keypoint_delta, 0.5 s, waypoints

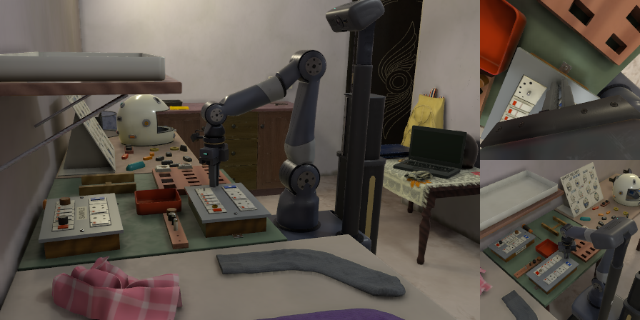R -77 417 1343, 0 100 0, 39 0 92, 8. Base. Camera 462, 0 25 97, 100 -1 0

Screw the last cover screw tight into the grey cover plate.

R501500499491500525509500472 B500500500
